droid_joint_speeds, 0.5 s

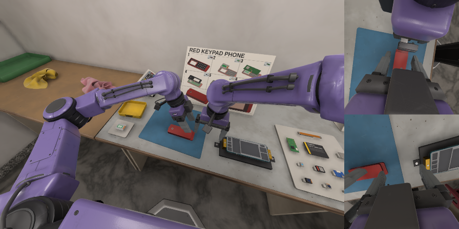R joints 160 -7 23 109 13 -59 53, 441 -83 65, -1 -1 -100, -18 -98 2, 94. L joints 90 36 99 104 -46 -89 -6, 457 2 84, -8 -47 -88, -99 16 0, 58. Torso joints 590. Base. Head 11 48. Camera 128 15 504, 65 13 -75, 19 -98 0

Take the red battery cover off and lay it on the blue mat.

[0.00, 0.01, 0.00, 0.00, -0.01, 0.00, 0.01, 0.00, -0.01, 0.00, -0.01, 0.00, -0.01, 0.02, -0.03, 0.38, 0.000, 0.000, 0.000, 0.000, 0.00, 0.00]
